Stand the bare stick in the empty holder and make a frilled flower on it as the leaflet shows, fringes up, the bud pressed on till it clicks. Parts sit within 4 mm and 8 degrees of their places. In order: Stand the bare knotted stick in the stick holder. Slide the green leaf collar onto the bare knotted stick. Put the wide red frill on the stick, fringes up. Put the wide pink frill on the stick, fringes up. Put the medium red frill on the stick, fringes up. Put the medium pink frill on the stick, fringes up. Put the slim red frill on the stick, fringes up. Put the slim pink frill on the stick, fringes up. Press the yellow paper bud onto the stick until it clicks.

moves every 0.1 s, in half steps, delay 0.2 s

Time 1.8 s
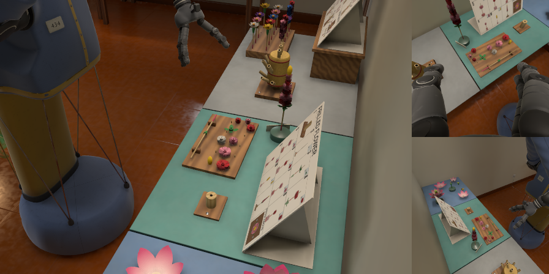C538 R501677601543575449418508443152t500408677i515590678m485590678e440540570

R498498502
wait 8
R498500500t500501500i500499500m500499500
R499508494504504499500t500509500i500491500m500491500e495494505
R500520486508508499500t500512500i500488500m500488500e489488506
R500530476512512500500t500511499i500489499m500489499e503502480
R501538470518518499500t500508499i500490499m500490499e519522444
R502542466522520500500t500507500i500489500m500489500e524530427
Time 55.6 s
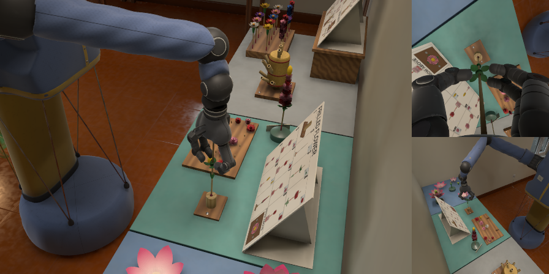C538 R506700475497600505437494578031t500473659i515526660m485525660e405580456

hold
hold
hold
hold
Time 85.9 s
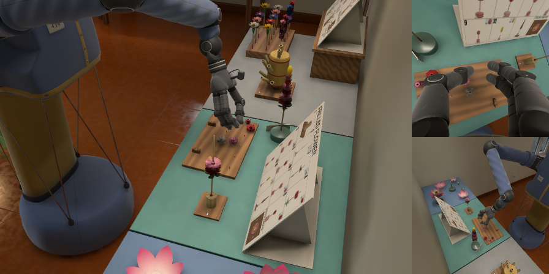C538 R527711541533583454444478420026t500475675i515524677m485524677e450585503

R551536585498510500500m500501500e551540610
R544540578496508497500e540514624
R535542569496506497500e529496630
R523536544e518504586
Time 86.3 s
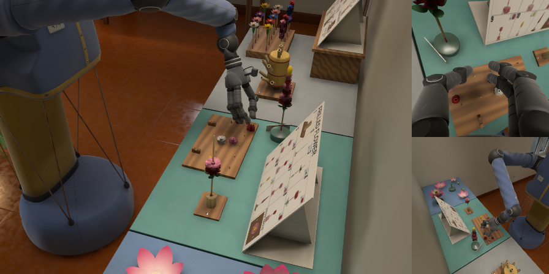C538 R540720562528582450437477426031t500472676i515526678m485526678e463593526

R511528520e511518534
R501516504
hold
hold
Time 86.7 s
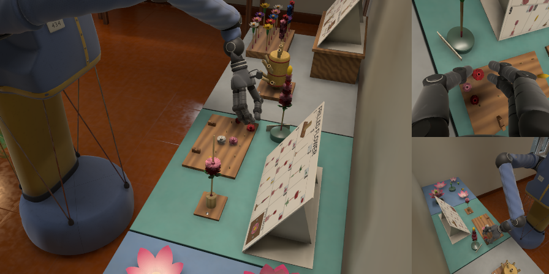C538 R545728570528581448435476428032t500472676i515526678m485527678e467594546

hold
R500498502
hold
hold
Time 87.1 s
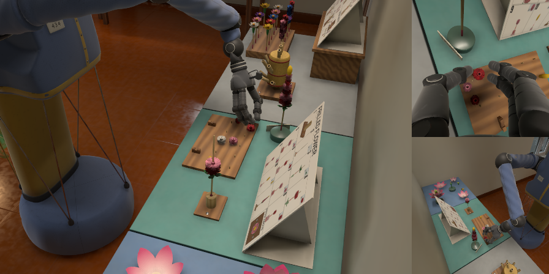C538 R545728570528581449435477427032t500472676i515526678m485527678e468594545

hold
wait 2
R497508495
R495518491
R495524491
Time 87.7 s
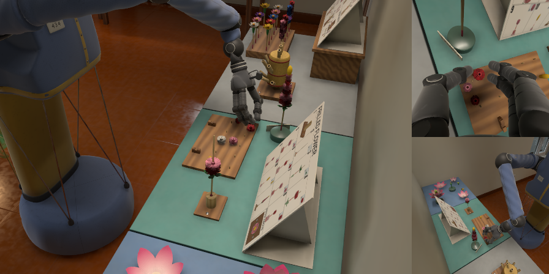C538 R545728570528581449435477427032t500472676i515526678m485527678e468595545

R497522495
R498516500
R498510502
R498504502
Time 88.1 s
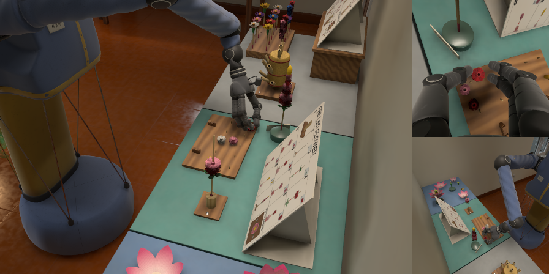C538 R544733568528581449435477427032t500472676i515526678m485527678e468598544

hold
Rt500504500i500496500m500495500
Rt500505500i500495500
Ri500495500m500495500
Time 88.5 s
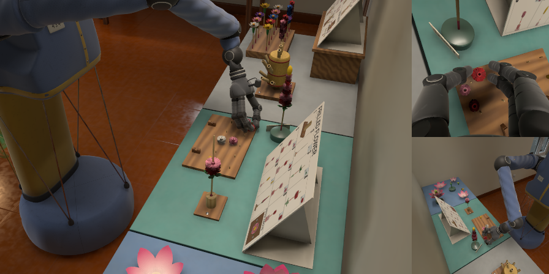C538 R544735568528581449435477427032t500472676i515526678m485527678e469599544

Rt500502500i500499500m500499500
Rt500502499i500499499m500497499
Rt500505498i500497499m500495498
hold
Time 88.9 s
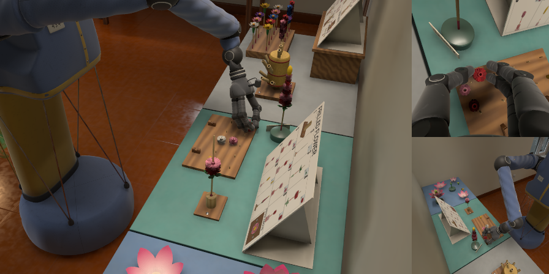C538 R544735568528581449435477427024t500476677i515522678m485523679e469599544

Rt500505498i500497499m500494498
Rt500505499
hold
Rt500504499
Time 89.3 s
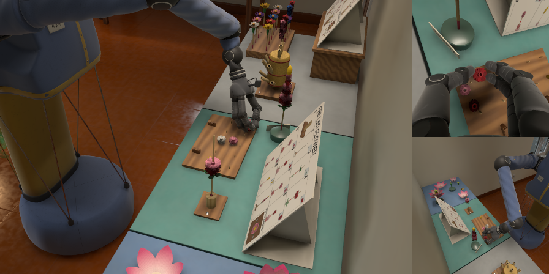C538 R544735568528581449435477427021t500477676i515519677m485523678e469599544

hold
hold
R500484502
R498468498
R490448484
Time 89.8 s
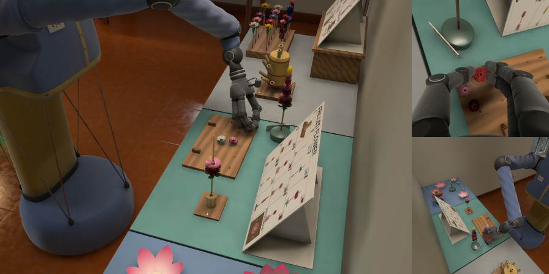C538 R544735568528581449435477427021t500477676i515519677m485523678e469599544

R483434469
R474430449500498500500
R468432434500494500500
R466436425500490502500e457440420
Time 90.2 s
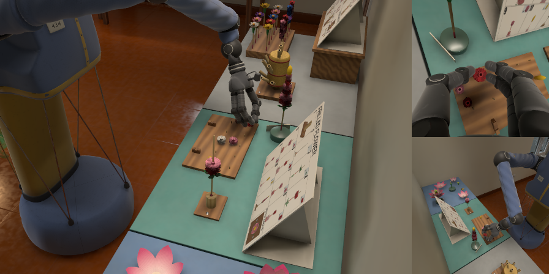C538 R543725564528581449435477427021t500477676i515518677m485523678e466591540

R462438423502490502500e451440417
R462440421500490502500
R462442421500488502500
R462444421500488502500
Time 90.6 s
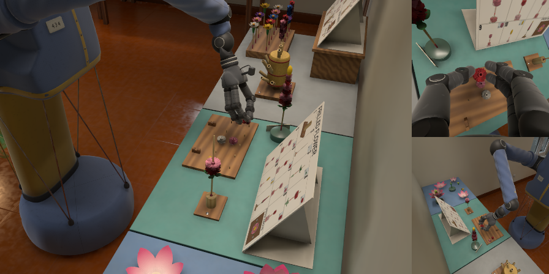C538 R535711549532581451440477423021t500477676i515518677m485523678e456577523

R460444422500488502500
R460442422500486502500
R460440422500488502500e419460416
R460442424500488500500e416464421
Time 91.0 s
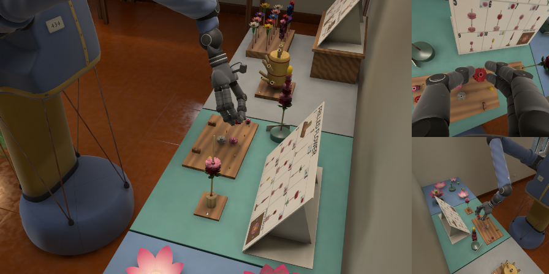C538 R527699531535582454448477418021t500477676i515518677m485523678e441566503

R460440424500488500500e410470418
R457442426500488500500e408478418
R458442424500488500500e404482421
R458442424500488500500
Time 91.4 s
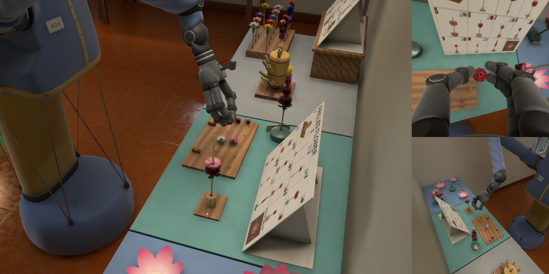C538 R518687514540582458456477413021t500477676i515518677m485523678e422558485

R458444424500490500500
R456446422500490500500
R458448422500490500500
R463456427498494498500e407534428
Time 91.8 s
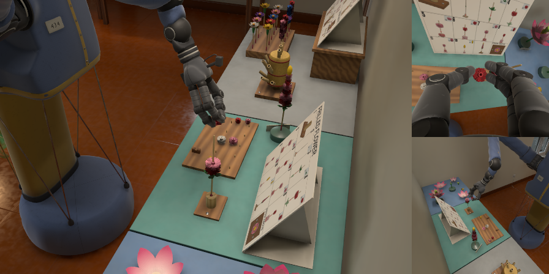C538 R509675497544582462464477409021t500477676i515518677m485523678e399554469

R471466432498496500500e424546435
R482482448e449538453
R491490466500500500500e471532467
R496494487e487524480
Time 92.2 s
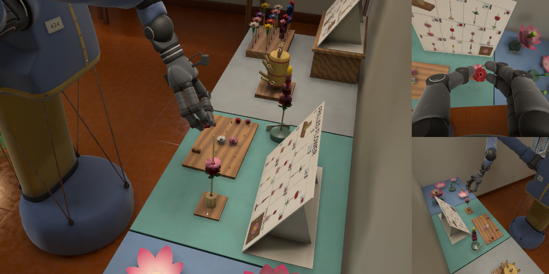C538 R501667483547581464469477408021t500477676i515518677m485523678e379559454

R498496498
hold
hold
hold
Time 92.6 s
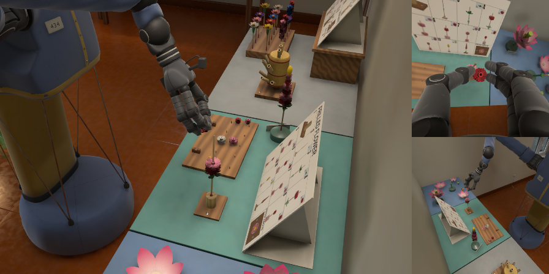C538 R500665476547581465470477407021t500477676i515518677m485523678e374563450

hold
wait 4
R502496502
R506496501
R510498502
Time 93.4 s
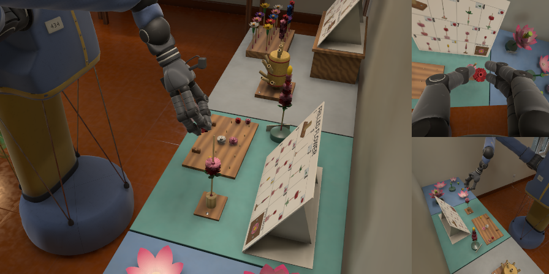C538 R500665476547581465470477407021t500477676i515518677m485523678e375563450

R510498504
R508498503
R508496501
R508496501
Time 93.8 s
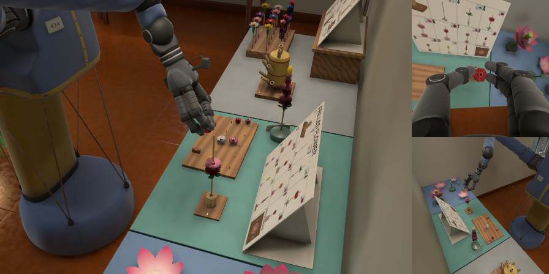C538 R502665476546581465470477407021t500477676i515518677m485523678e376563451

R510498502
R510498502
R508498503
R508498503
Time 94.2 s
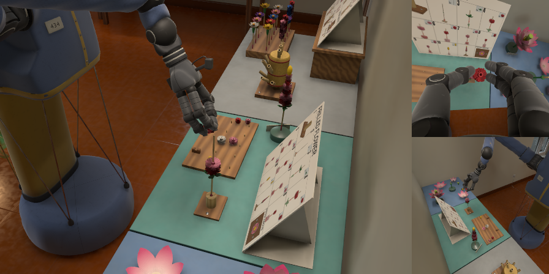C538 R504665476546581465470477407021t500477676i515518677m485523678e378563451

R508498501
R510498502
R510498504
R508500503
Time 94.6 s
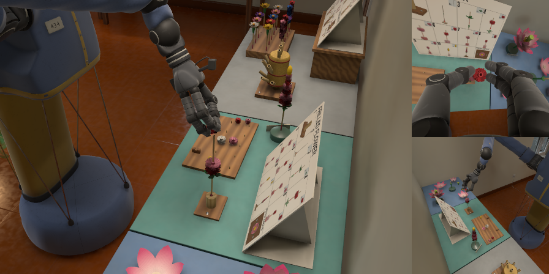C538 R506666475546581465470477407021t500477676i515518677m485523678e379563452

R504502503
R502504502
R500504502
R498506502
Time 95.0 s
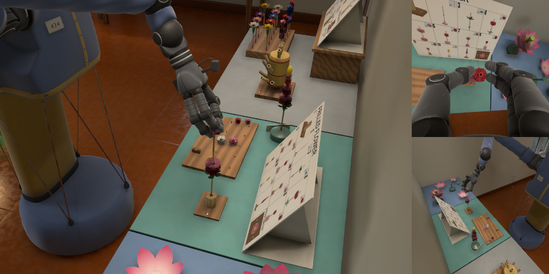C538 R508667475546581465470477407021t500477676i515518677m485523678e381564452

R498506502
R499506504
R499504504
R497502504
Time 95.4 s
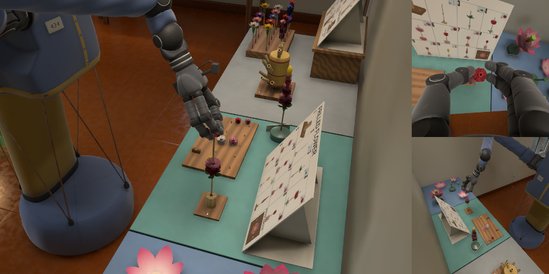C538 R508669475547581465470477407021t500477676i515518677m485523678e381565452

hold
hold
hold
R500512502
R500532502
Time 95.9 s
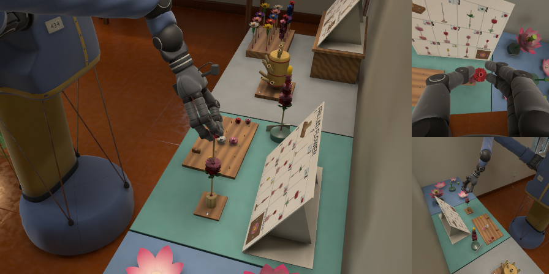C538 R508669475547581465470477407021t500477676i515518677m485523678e382565451

R497552504e516552478
R497560504e516564474
R495564503
R495556505
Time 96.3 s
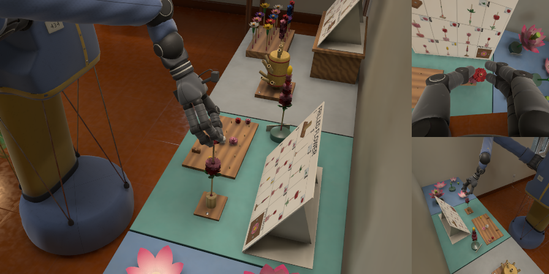C538 R508676475546581465470477407021t500477676i515518677m485523678e384570450

R495540505
R497524504t500503499m500495499
R500510502t500501500m500498500
Rt500499500i500501500m500501500
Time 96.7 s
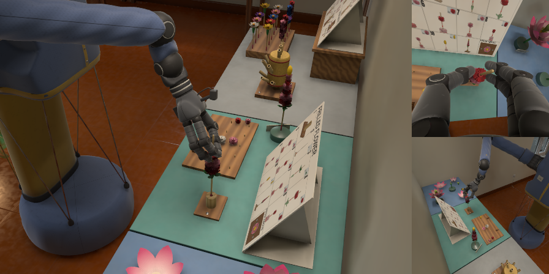C538 R507689476546581465470477408021t500477676i515518677m485523678e387579447

Rt500498500i500503500m500502500
Rt500496500i500504500m500503500
Rt500496500i500505500m500504500
Rt500495500i500506501
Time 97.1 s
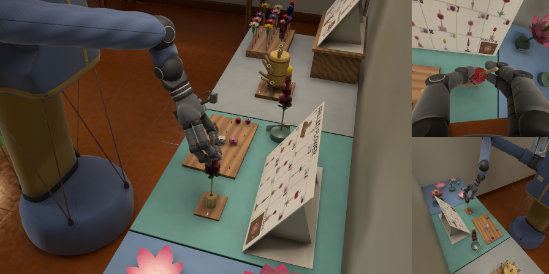C538 R507691476547581465470477407023t500476676i515519677m485525678e387580447

Ri500506501
hold
Ri500503501
hold
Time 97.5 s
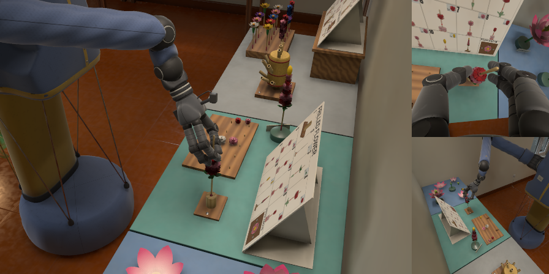C538 R507691476547581465470477407033t500471676i515526677m485528679e387580447

hold
R489486506
R478476511
R458476521
R442488533e477490494
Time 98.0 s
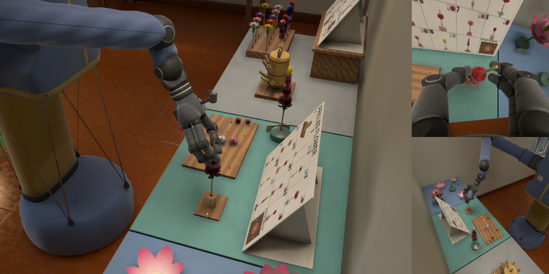C538 R506690476547581465470477407036t500470676i515528678m485528679e386579446

R454512555500496502500e507494507
R481534578500494502500m500499499
R509544591500494502500t500503499i500497499m500496499
R525542593500494502500t500501500i500498500m500499500
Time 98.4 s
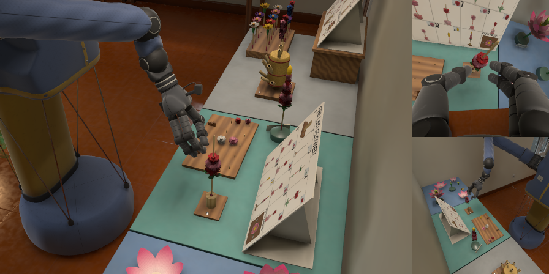C538 R497688483547581465471477407036t500470676i515528678m485528679e383576446

R533538593500494502500t500504499i500497499m500497499e591508548
R536534589t500508498i500494498m500494498e587510549
R540530590502496500500t500500501i500501500m500501500e585514553
R542532588502494500500i500502501m500502501e580518554
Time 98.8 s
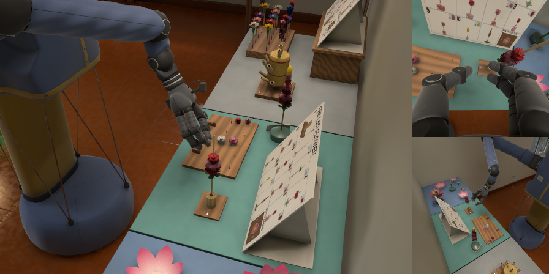C538 R501698502547582467475476406032t500472676i515526678m485526678e402577456

R544530586500494500500e578520555
R544534588500494500500e578526557
R546534589t500499500e575530559
R545536584502496498500e569530560
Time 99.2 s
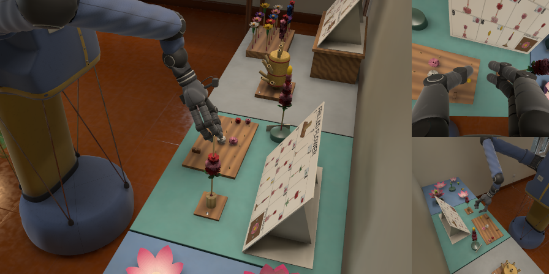C538 R511705521548582469478477405031t500473677i515526678m485526678e421580469

R543542584502494498500e565534559
R540546580500494500500e562544555
R531550568500496500500e553550545
R523552555500496498500e544546540
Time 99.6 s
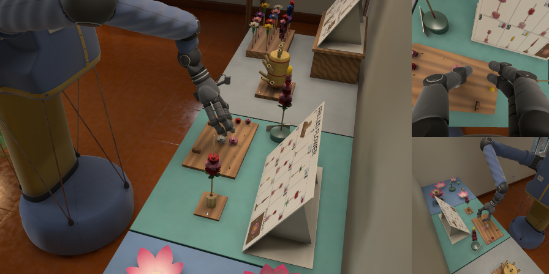C538 R521714539549582471482477404032t500472677i515527678m485526678e438585484

R513544535
R505530517
R499514506
hold
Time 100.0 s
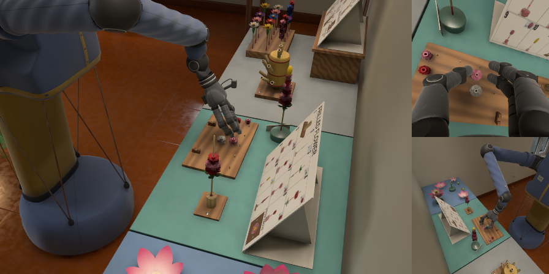C538 R527725550550582472484477404032t500472677i515527678m485526678e448594493

hold
R499498504
hold
hold
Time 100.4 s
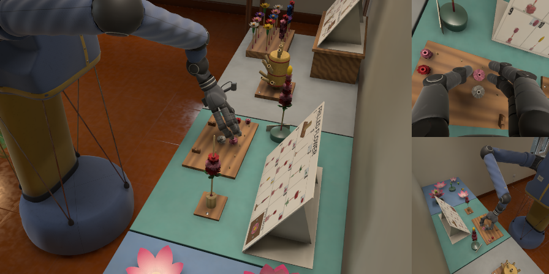C538 R527728551550582472484477404032t500472677i515527678m485526678e449595494

hold
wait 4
R499506496
R497518491
R497524493
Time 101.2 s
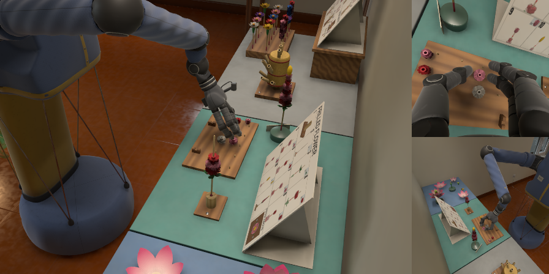C538 R527728551550582472484477404032t500472677i515527678m485526678e449595494

R498524498
R498518500
R498510502
R500504502
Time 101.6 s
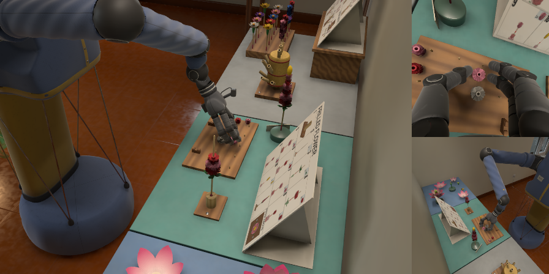C538 R527733549550582472484477404032t500472677i515527678m485526678e449599492

R500500502
hold
Rt500505500i500496500m500496500
Ri500495500m500495500
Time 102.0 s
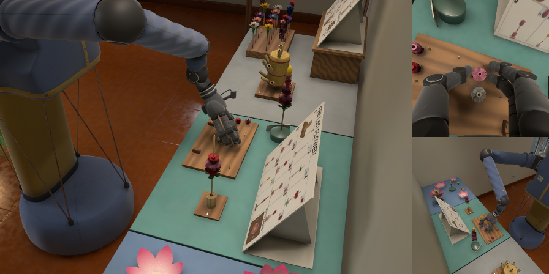C538 R527735549550582472484477404032t500472677i515527678m485526678e449601492

Rt500505500i500495500
Rt500501500i500495500m500499500
Rt500503498i500499499m500498499
Rt500506498i500498499m500496499
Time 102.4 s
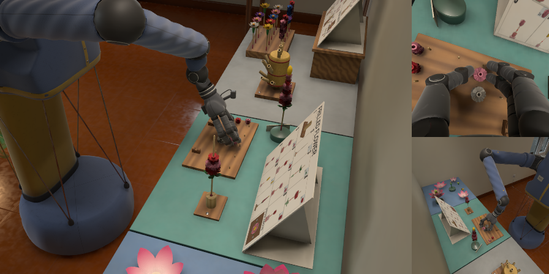C538 R527735549550582472484477404025t500476677i515522678m485523678e449600492

Rm500495498
Rm500494498
Ri500498499
Rt500505499
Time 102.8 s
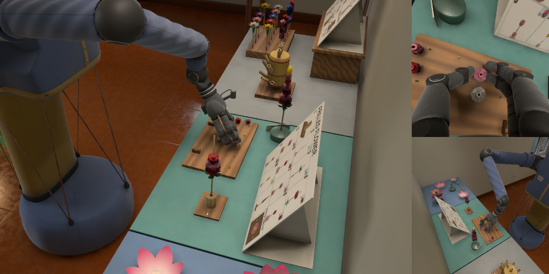C538 R527735549550582472484477404022t500477676i515520677m485524678e449600492

Ri500499500
hold
hold
R500484502
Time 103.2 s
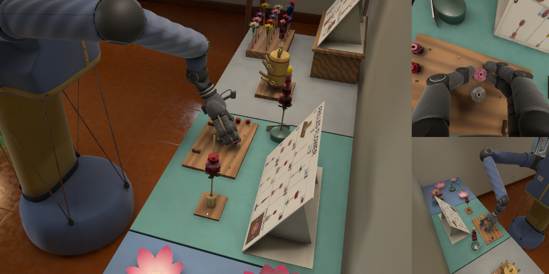C538 R527735549550582472484477404021t500478677i515519677m485524678e449600492

R498466500
R492442487
R485428469
R478422452e447448451
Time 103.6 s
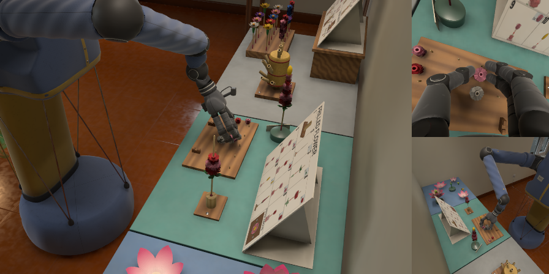C538 R527730549550582472484477404021t500478677i515519677m485524678e448598492

R472424439500502502500e438448443
R471426430e431454438
R472430426500504500500e426462435
R472430424500504500500e423466439
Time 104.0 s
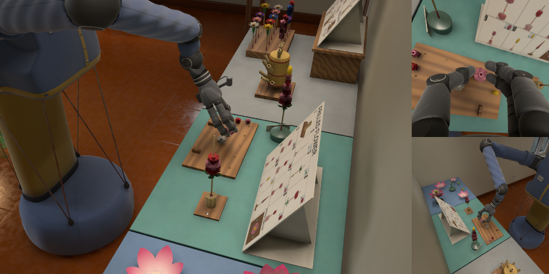C538 R522714537550582472484477404021t500478677i515519677m485524678e437587482

R470430424e421468440
R470430426500504502500
R470430426
R472430426498504500500
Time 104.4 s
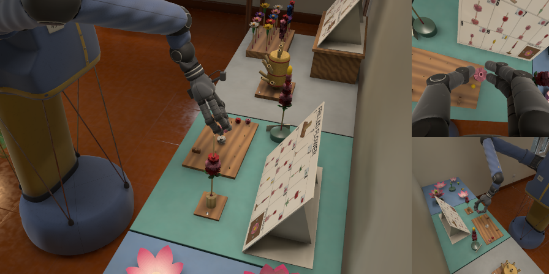C538 R516701522550582472482478404021t500478677i515519677m485524678e420578469

R472428426498504500500
R470426426e413478459
R470430426500504502500e413480461
R470430426e415488462
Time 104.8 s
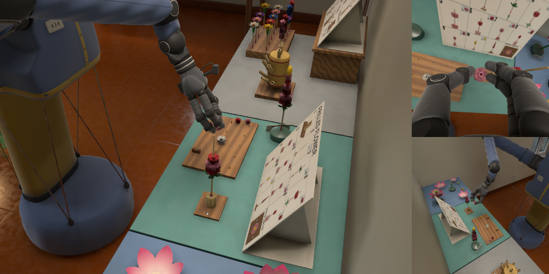C538 R509684504549582470480478405021t500478677i515519677m485524678e402572458

R470434424500504500500e417496462
R474444425e424502467
R479456430498502500500
R486472447
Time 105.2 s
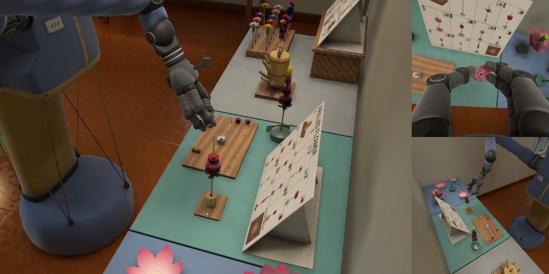C538 R502670486548582470477478405021t500478677i515519677m485524678e383568450

R494484464
R498494486
hold
hold
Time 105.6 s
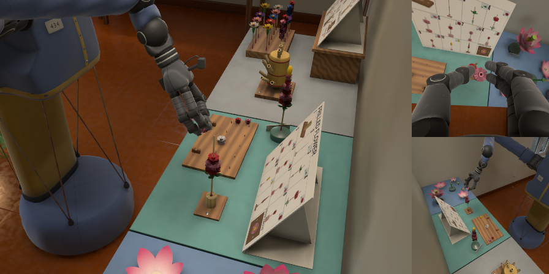C538 R500665476548582469477478405021t500478677i515519677m485524678e372570445

hold
hold
hold
hold
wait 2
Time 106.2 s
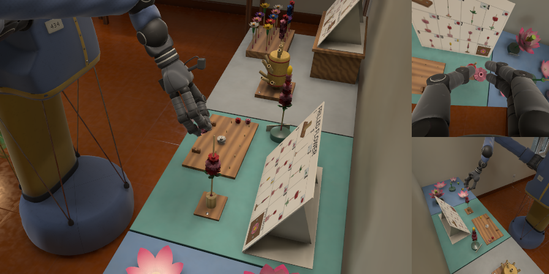C538 R500665476548582469477477405021t500478677i515519677m485524678e371570445

hold
R502496502
R506496503
R508498503
R510498504
R510496502
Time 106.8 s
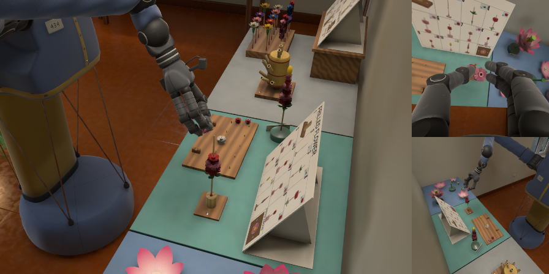C538 R500665476548582469477477405021t500478677i515519677m485524678e372570445

R510496502
R508496503
R508498503
R510498504
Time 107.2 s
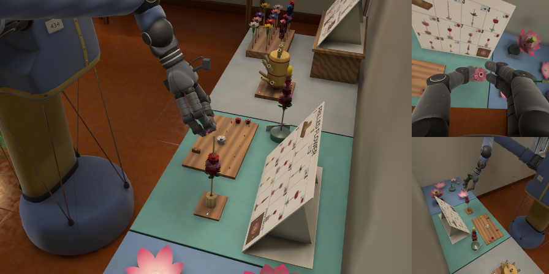C538 R503666475548582469477477405021t500478677i515519677m485524678e374570446

R510498504
R508496503
R508496501
R508498501
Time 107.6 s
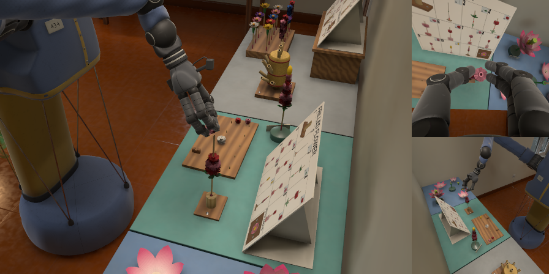C538 R505666476548582469477477405021t500478677i515519677m485524678e376570447

R510500504
R508500503
R506502503
R504504503
